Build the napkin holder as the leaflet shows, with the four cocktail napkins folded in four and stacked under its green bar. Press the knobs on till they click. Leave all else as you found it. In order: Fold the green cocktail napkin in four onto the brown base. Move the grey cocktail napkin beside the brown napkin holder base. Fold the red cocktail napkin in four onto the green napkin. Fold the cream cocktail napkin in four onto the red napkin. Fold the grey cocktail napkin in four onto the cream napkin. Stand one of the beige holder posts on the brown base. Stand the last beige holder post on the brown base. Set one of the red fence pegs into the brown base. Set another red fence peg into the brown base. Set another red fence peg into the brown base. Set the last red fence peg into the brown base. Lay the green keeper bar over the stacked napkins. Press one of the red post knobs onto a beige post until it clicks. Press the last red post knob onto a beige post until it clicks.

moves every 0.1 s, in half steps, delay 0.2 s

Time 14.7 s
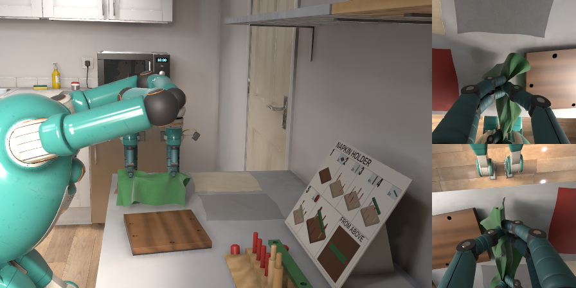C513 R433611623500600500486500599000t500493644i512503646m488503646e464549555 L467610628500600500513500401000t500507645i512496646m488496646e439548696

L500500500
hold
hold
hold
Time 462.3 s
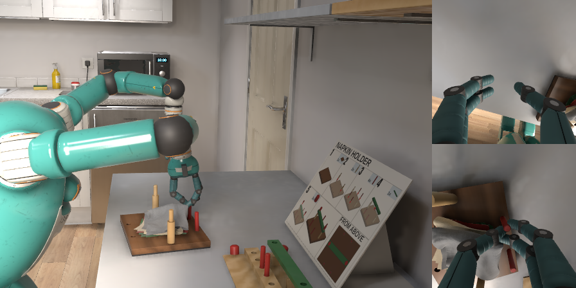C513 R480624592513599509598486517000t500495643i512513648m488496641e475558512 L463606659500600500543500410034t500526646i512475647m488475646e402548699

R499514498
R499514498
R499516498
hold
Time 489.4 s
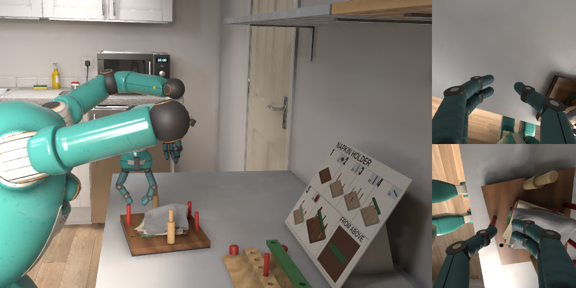C513 R444619581500600500598500517024t500479645i512521647m488521647e473550513 L463606659500600500543500410034t500526646i512475647m488475646e402548699

Rt500496501
R500508500
R499510498
R499512498
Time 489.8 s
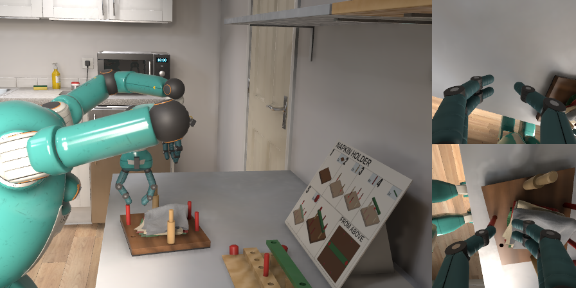C513 R444619581500600500598500517026t500477646i512521647m488521647e473550513 L464606659500600500543500410034t500526646i512475647m488475646e402548699

R499514498
R499516498t500498501
R499516498
R499516498
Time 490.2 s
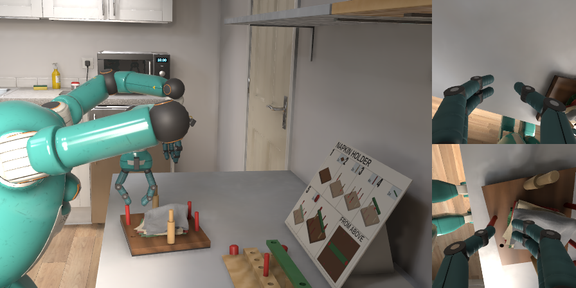C513 R444619581499600500598501517027t500476645i512521647m488521647e473550513 L463606658500600500543500410034t500526646i512475647m488475646e402548699

R499516498t500499501
R501516498
R502518499
R502520499t500498502
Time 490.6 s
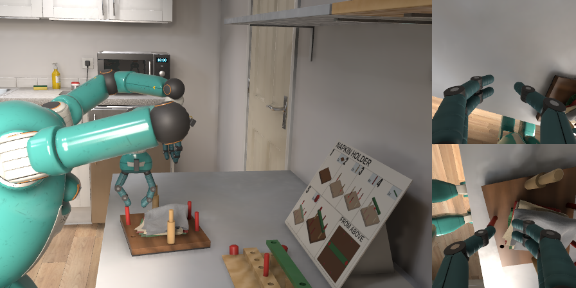C513 R444620581499600500598501518026t500477645i512521647m488521647e473551513 L463606659500600500543500410034t500526646i512475647m488475646e402548699

hold
R501522498
Rt500494503
R501524498
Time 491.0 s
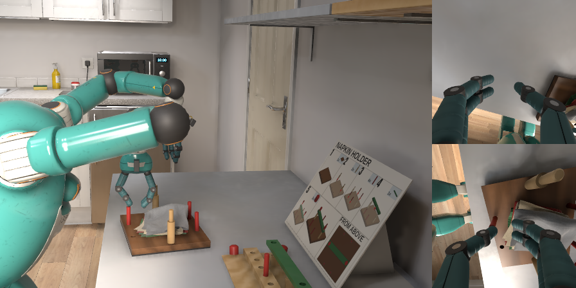C513 R444620581499600500598501518023t500481644i512521647m488521647e473551513 L463606658500600500543500410034t500526646i512475647m488475646e402548699

Rt500492504
hold
Rt500491504
Rt500490504
R502522499
R502516499t500489505
R500510500t500489505
R500506500t500489504
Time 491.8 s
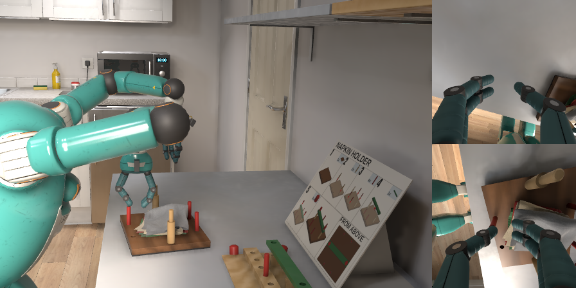C513 R444620581499600500598501518023t500480644i512521647m488521647e473551513 L463606658500600500543500410034t500526646i512475647m488475646e402548699

R499500498
R499490498
R499480498
R502472499t500504498
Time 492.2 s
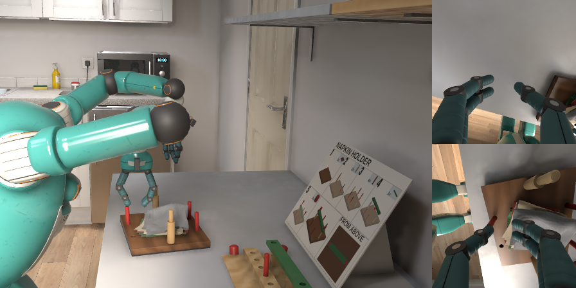C513 R444619581499600500598501517033t500470649i512521647m488521647e473550513 L464606659500600500543500410034t500526646i512475647m488475646e402548699

R510470493t500508497
R529466477
R545464462
R551462456t500502499
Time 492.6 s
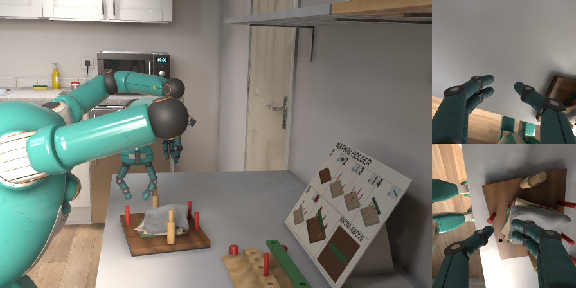C513 R446613580500600500598500518028t500475647i512521647m488521647e472548511 L463606659500600500543500410034t500526646i512475647m488475646e402548699

R555468452e487490435
R566484443e485498427
R576496434
R581502430
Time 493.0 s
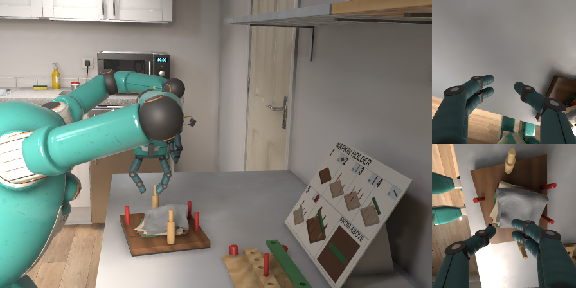C513 R459606568500600500598500518026t500478645i512521647m488521647e469546494 L463606659500600500543500410034t500526646i512475647m488475646e402548699

R582502432
R582500432
R580500431
R580500431
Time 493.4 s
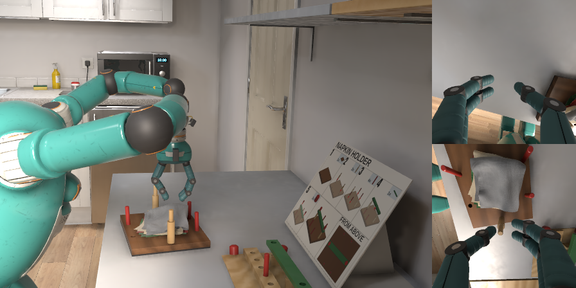C513 R474606555499600501598501518025t500478645i512521647m488521647e466549482 L464606658500600500543500410034t500526646i512475647m488475646e402548699

R580502431e481504464
R580502432498500499500
R580500432
R580500431
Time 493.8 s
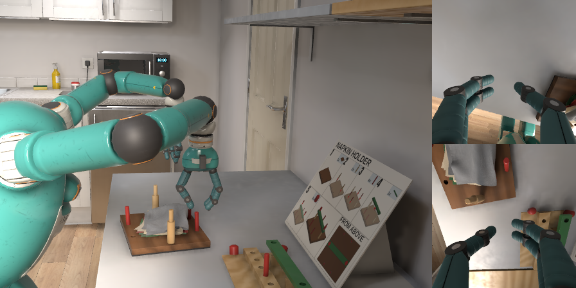C513 R494606538499600500598501518025t500478645i512521647m488521647e461551471 L464606659500600500543500410034t500526646i512475647m488475646e402548699

R581500430
R582500432
R580500432
R580502432
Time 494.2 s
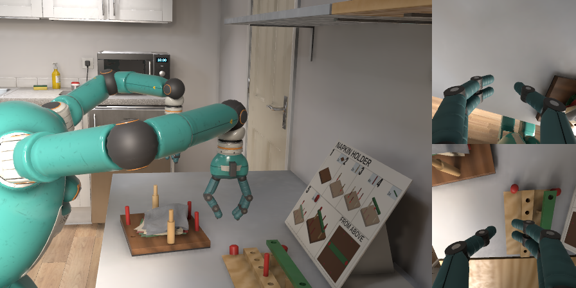C513 R509606525499600500598501518025t500478645i512521647m488521647e460553468 L464606659500600500543500410034t500526646i512475647m488475646e402548699

R570506440e510506514
R545514462e507502510
R524520482
R517526489
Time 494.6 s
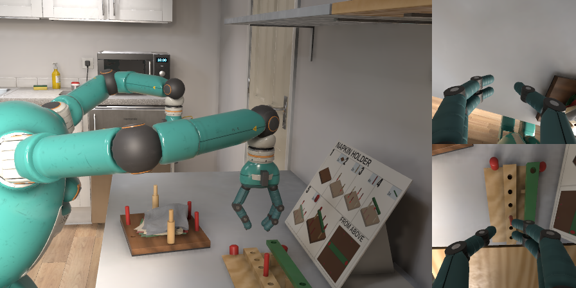C513 R525607512499600501598501517025t500478645i512521647m488521647e462555470 L464606658500600500543500410034t500526646i512475647m488475646e402548699

R517528489
R517526489
R514520490
R507512494
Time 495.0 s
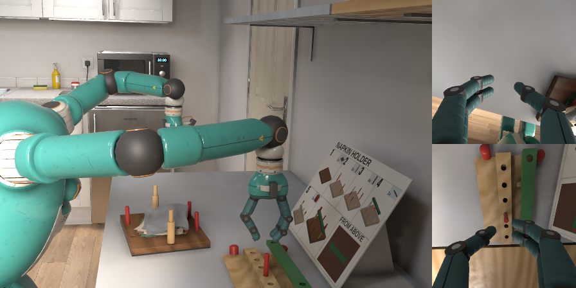C513 R529612509500600500598500518025t500478645i512521647m488521647e463557472 L464606658500600500543500410034t500526646i512475647m488475646e402548699

hold
hold
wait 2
R500518500
R498536501
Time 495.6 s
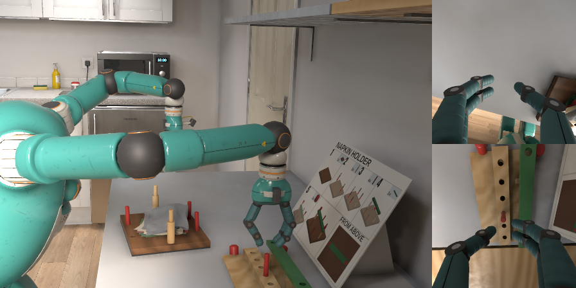C513 R530614508500600500598500518025t500478645i512521647m488521647e464559472 L464606659500600500543500410034t500526646i512475647m488475646e402548699

R498538501
R499528498
R500522500
R500520500
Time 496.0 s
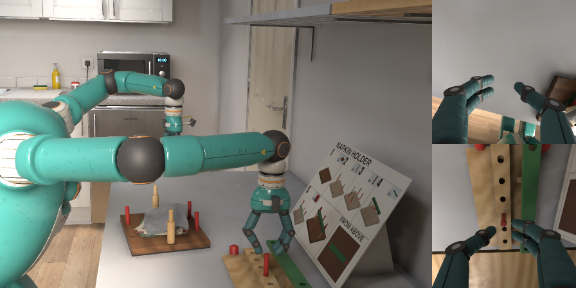C513 R530621508500600500598500518025t500478645i512521647m488521647e464562471 L464606659500600500543500410034t500526646i512475647m488475646e402548699

R500512500
hold
hold
R500500500t500504500i500495500m500495500
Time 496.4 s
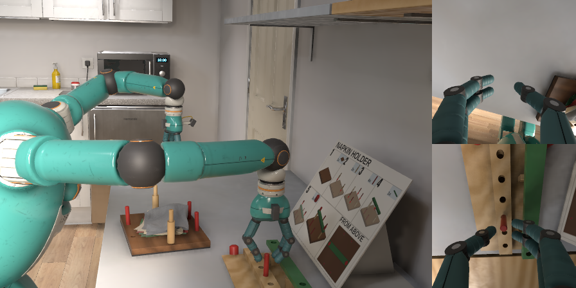C513 R530624508500600500598500518025t500478645i512521647m488521647e464563471 L464606659500600500543500410034t500526646i512475647m488475646e402548699

Rm500494500
Rt500505500i500494500m500494500
Rt500505500i500494500m500494500
Rt500504500i500494500m500494500
Rt500505500i500494499m500494499
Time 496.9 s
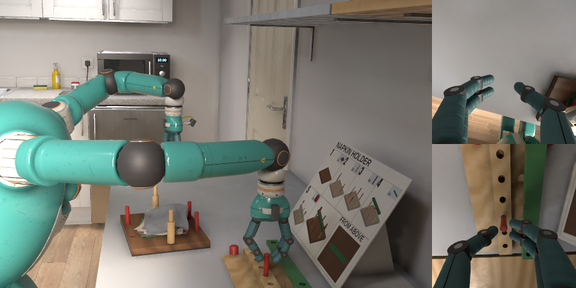C513 R530624508500600500598500518015t500483645i512515647m488515647e464563471 L464606659500600500543500410034t500526646i512475647m488475646e402548699

Rt500505500i500494499m500494499
Rt500499500i500499500m500494500
Rt500499500
Rt500512495i500491496m500493497
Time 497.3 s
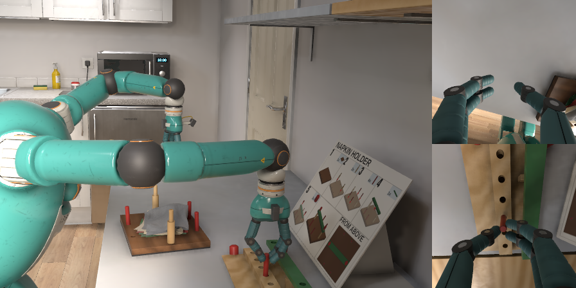C513 R530624508500600500598500518005t500487646i512511647m488508646e464563471 L464606659500600500543500410034t500526646i512475647m488475646e402548699

Rt500524488i500482492m500486492
Rt500530482i500476487m500481488
Rt500526484i500474486m500486491
Rt500525485i500472485m500488492
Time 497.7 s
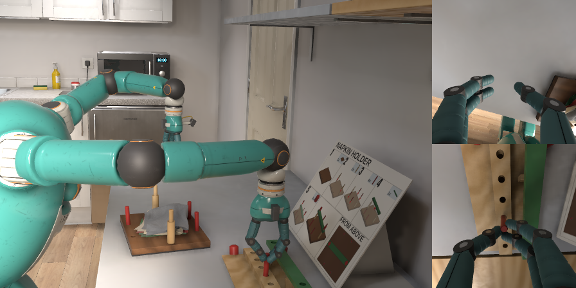C513 R530624508500600500598500518000t500491644i512511647m488499643e464563471 L464606659500600500543500410034t500526646i512475647m488475646e402548699

hold
Rm500489493
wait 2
R500494500
R500488500
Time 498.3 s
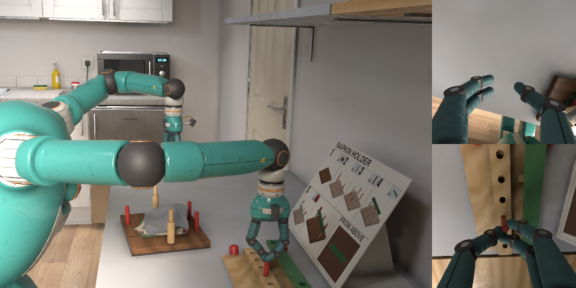C513 R530624508500600500598500518000t500492644i512511647m488497642e464563471 L464606659500600500543500410034t500526646i512475647m488475646e402548699

R500484500
R498484499
R498482499
R498478501t500524486i500471484
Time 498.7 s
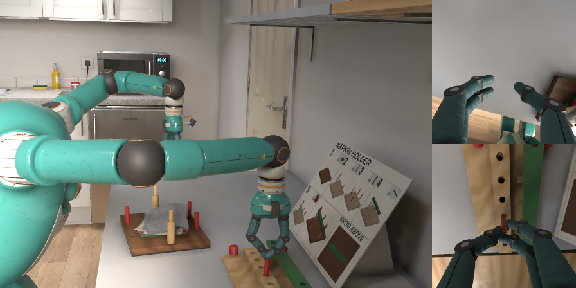C513 R530622508500600501598500518000t500492644i512511647m488497642e464562471 L464606659500600500543500410034t500526646i512475647m488475646e402548699

R498474501
R493470504
R478470511501494498500e488478487
R465472517503490495500
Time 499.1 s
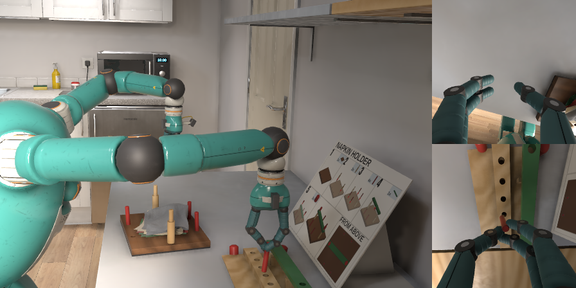C513 R529617508500600500598500518000t500493643i512511647m488497642e464560471 L464606659500600500543500410034t500526646i512475647m488475646e402548699

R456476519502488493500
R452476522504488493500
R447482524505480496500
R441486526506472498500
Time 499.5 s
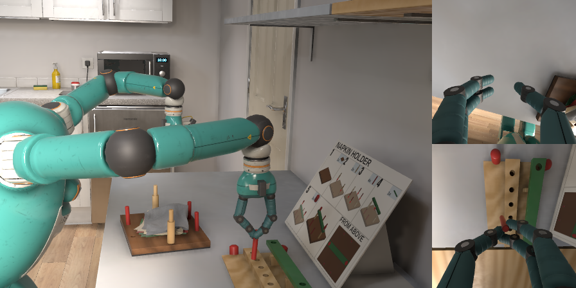C513 R522611512504600502597495525000t500493643i512511647m488497642e460556466 L463606659500600500543500410034t500526646i512475647m488475646e402548699

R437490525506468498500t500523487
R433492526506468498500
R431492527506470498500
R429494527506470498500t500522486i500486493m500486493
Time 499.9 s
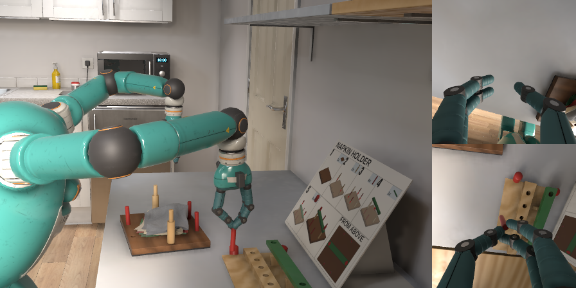C513 R509608517506600507590492543000t500496642i512504644m488497642e454555460 L464606659500600500543500410034t500526646i512475647m488475646e402548699

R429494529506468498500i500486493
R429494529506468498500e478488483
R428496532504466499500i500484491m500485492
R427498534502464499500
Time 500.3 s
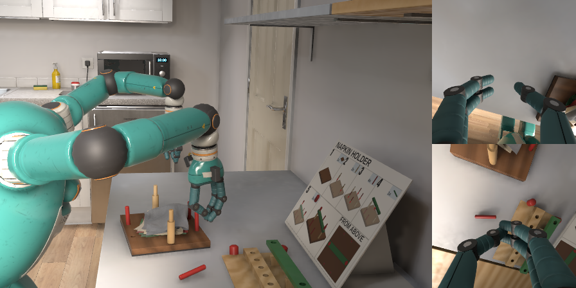C513 R491606524506599513575487565000t500498642i512500643m488499643e447553454 L464606659500600500543500410034t500526646i512475647m488475646e402548699

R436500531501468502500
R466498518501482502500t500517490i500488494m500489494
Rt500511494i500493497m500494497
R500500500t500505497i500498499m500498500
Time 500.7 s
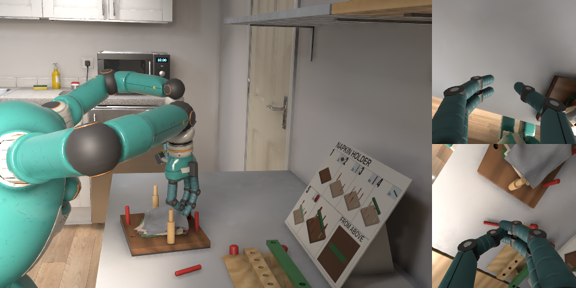C513 R479606530503599514560487579000t500498642i512500643m488498643e446552453 L463606659500600500543500410034t500526646i512475647m488475646e402548699

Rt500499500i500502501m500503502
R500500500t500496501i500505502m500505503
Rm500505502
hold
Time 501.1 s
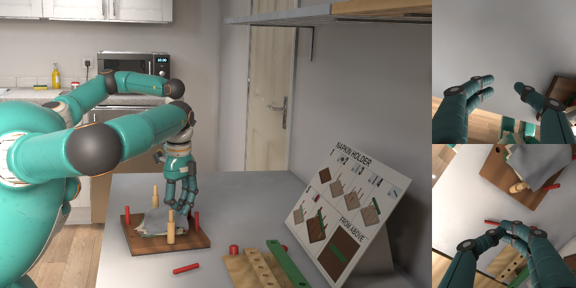C513 R479606530503599515560486579000t500495643i512502645m488500644e447552453 L464606658500600500543500410034t500526646i512475647m488475646e402548699

Rt500497501i500503501m500505502
Rt500486505i500515505m500517506
Rt500464508i500538507m500538507
Rt500445503i500553503m500558502
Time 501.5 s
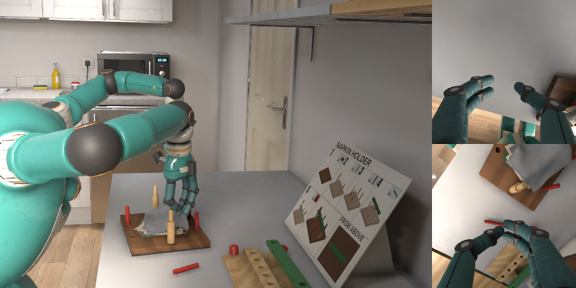C513 R479606530503599515560486579000t500491644i512507646m488506647e447552453 L464606659500600500543500410034t500526646i512475647m488475646e402548699

Rt500453499i500553496m500546498
Rt500467494i500533494m500528496
Rt500484495i500517495m500517495
Ri500506497m500510496
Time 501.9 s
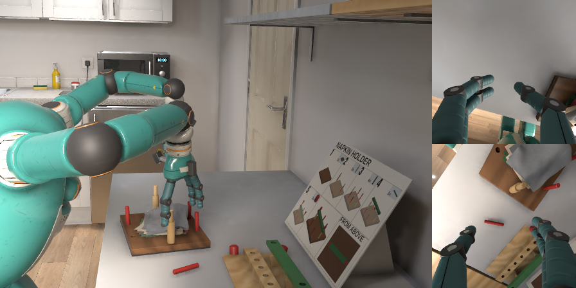C513 R479606530503599515560486579110t500436650i512564651m488562651e447552453 L464606659500600500543500410034t500526646i512475647m488475646e402548699

Rt500497498
R499502498500496500500t500506499i500494499m500495498
R500506494498486499500t500511499i500489499m500489499
R502510491496476499500t500511500i500489500m500490500
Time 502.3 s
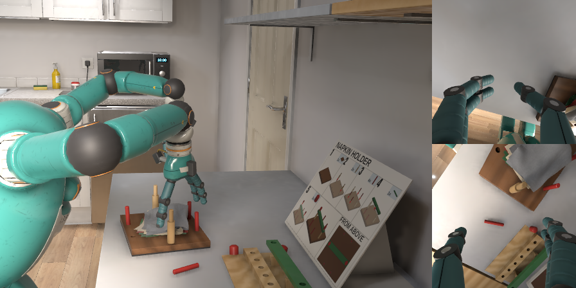C513 R479606530503599515559486580126t500427646i512571647m488572647e447552453 L464606659500600500543500410034t500526646i512475647m488475646e402548699

R501514489496472499500t500510500i500489500m500489500
R501514489496474499500t500507500i500488500m500489500
R501512489495474497500t500506500i500488500m500489500
R501512489495474497500t500505500i500488500m500489500
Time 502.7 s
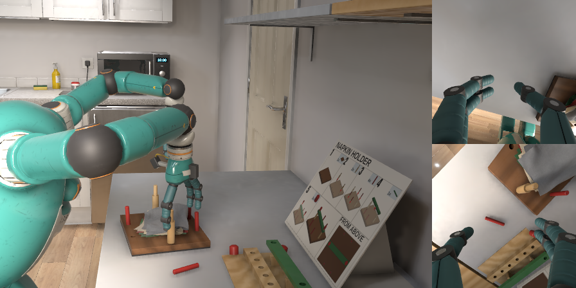C513 R479608528501599512545488589101t500440646i512558647m488559647e447553453 L464606659500600500543500410034t500526646i512475647m488475646e402548699

R501514489496474499500t500506500i500488495m500489498
R501514489496474499500t500507499i500488490m500489493
R501512489496472499500t500509499i500487485m500488487
R501512489494472500500t500509497i500489489m500488486
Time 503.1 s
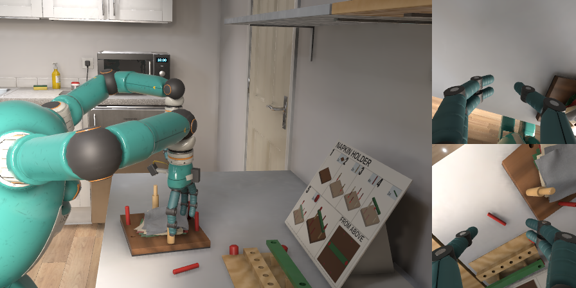C513 R479612526500600509524491597076t500448646i512539642m488542644e447554453 L464606659500600500543500410034t500526646i512475647m488475646e402548699

R501512489494474500500t500509494i500490494m500489491
R501514489496474499500t500509490i500490498m500490496
R501514489495474497500t500513487i500494499m500491499
R501512489495474497500t500511490i500495499m500494499
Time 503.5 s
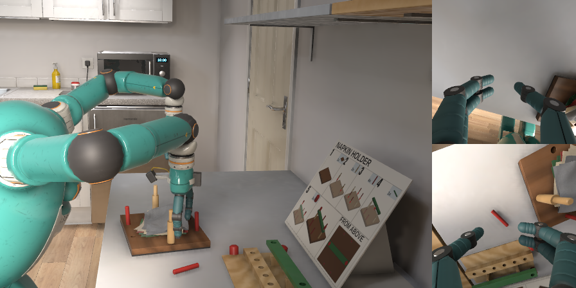C513 R479614523499600505504495600049t500460639i512526631m488527631e447555453 L464606659500600500543500410034t500526646i512475647m488475646e402548699

R501512489496474499500t500508495
R500512487496474499500t500505498i500498500m500498500
R500512487496474499500t500505500
R500514492496476499500t500505500i500501500m500501500
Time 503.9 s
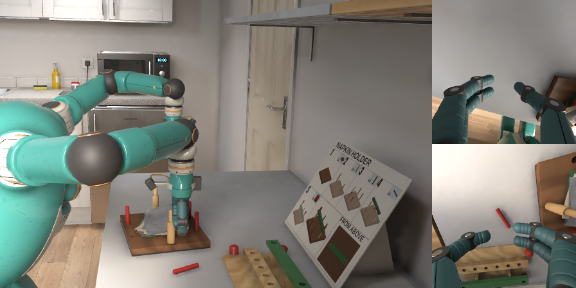C513 R480617521500600502486498599033t500472630i512522630m488522630e447556452 L464606659500600500543500410034t500526646i512475647m488475646e402548699

R501516496498480499500t500506499i500499499m500499499e500500500
R500518500500484500500t500501500i500499500m500499500e500498500
R500518500500486500500t500501499i500498499m500498499
R500520500500486500500t500500501i500500501m500500501
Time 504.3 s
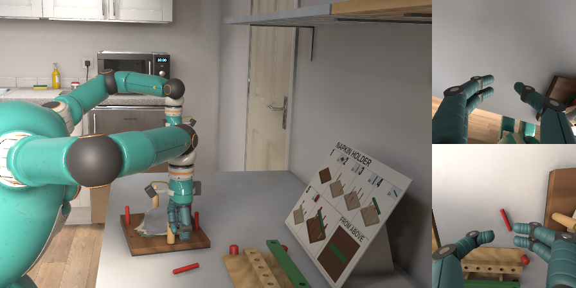C513 R480620519500600500469500595026t500478629i512521630m488521630e447557452 L464606659500600500543500410034t500526646i512475647m488475646e402548699

R500520500500486500500
R500518500500486500500
R500518500500486500500
R500518500500488500500
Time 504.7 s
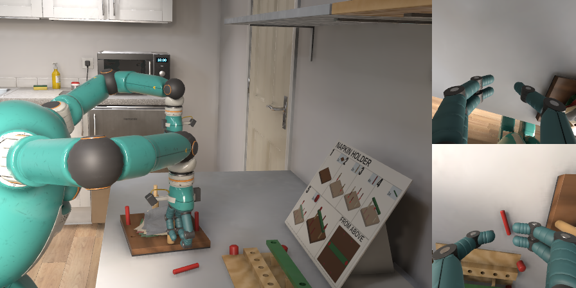C513 R480624520500600500460500592026t500478630i512521631m488521631e447558452 L464606659500600500543500410034t500526646i512475647m488475646e402548699

R500518500500488500500
R500518500500486500500
R500520500500486500500
R500520500500486500500
